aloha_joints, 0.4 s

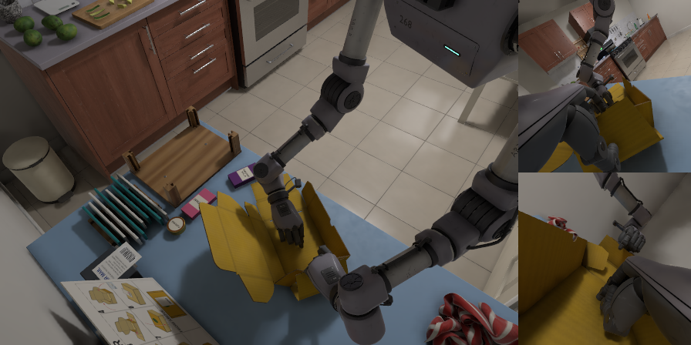R joints 8 -6 55 68 -71 -112, 359 10 11, 6 52 -85, 10 85 52, 0, tips 21 44 80, 21 50 125, 5 43 74, -11 40 66, -27 37 60. L joints 4 7 84 64 -94 -95, 369 146 100, -3 -34 -94, 9 93 -34, 38, tips 16 -10 116, 24 -83 117, 5 -44 76, -11 -40 66, -27 -38 60. Torso joints 736. Base. Camera 634 423 963, -24 -58 -78, -89 44 -6
[0.069, 0.130, 1.465, 1.121, -1.644, -1.663, 0.40, 0.016, -0.010, 0.116, 0.024, -0.083, 0.117, 0.005, -0.044, 0.076, -0.011, -0.040, 0.066, -0.027, -0.038, 0.060, 0.138, -0.111, 0.954, 1.186, -1.243, -1.963, 0.00, 0.021, 0.044, 0.080, 0.021, 0.050, 0.125, 0.005, 0.043, 0.074, -0.011, 0.040, 0.066, -0.027, 0.037, 0.060, 0.736, 0.000, 0.000, 0.000]

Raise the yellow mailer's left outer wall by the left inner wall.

[0.031, 0.156, 1.657, 1.161, -1.705, -1.518, 0.40, 0.016, -0.010, 0.116, 0.025, -0.083, 0.117, 0.005, -0.044, 0.075, -0.012, -0.041, 0.066, -0.027, -0.038, 0.060, 0.143, -0.116, 0.915, 1.181, -1.222, -1.990, 0.00, 0.021, 0.044, 0.080, 0.021, 0.052, 0.125, 0.005, 0.044, 0.074, -0.011, 0.040, 0.066, -0.027, 0.038, 0.060, 0.735, 0.000, 0.000, 0.000]
